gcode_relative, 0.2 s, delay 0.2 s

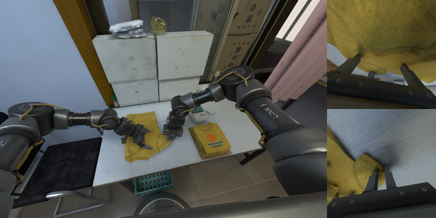R 480 -84 15, 2 11 -99, -15 -98 -11, 19. L 488 49 18, 6 -57 -82, 100 10 0, 110. Base. Camera 130 -8 649, 70 -7 -71, -9 -100 0

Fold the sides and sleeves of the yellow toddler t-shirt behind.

T1 G91 G1 X1.3 Y2.4 Z-0.1 A0.0 B0.0 C0.0 S9.8
